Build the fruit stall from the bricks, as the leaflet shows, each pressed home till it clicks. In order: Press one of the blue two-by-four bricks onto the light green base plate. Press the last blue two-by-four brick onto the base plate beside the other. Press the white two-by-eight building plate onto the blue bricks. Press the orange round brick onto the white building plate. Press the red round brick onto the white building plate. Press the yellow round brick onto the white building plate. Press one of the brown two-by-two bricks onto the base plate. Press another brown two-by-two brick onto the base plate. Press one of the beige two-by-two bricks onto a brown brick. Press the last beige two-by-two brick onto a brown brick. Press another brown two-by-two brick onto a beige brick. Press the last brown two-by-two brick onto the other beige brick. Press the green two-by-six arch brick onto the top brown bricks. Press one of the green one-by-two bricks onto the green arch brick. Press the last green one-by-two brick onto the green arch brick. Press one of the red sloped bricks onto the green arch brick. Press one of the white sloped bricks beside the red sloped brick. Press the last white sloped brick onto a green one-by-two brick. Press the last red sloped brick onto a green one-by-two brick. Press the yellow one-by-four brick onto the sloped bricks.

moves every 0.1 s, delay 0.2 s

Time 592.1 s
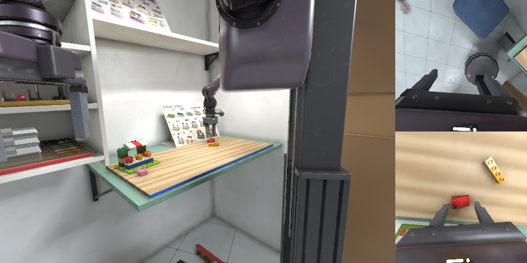C510 R519564558500600499442499419062e564454514 L449514313500600500518500598110e501420266

R501517499
R501512499
R501506499500501500500
R501502499
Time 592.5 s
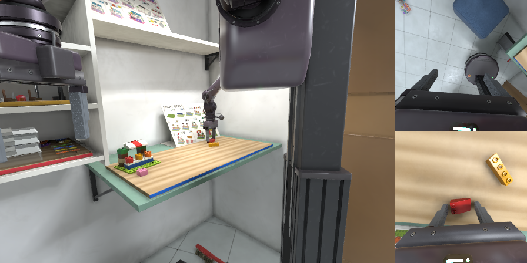C510 R519571558500600500441500419062e559453515 L449514313500600500518500598110e501420266

hold
hold
R500499499501500500460
R500499499501500500460
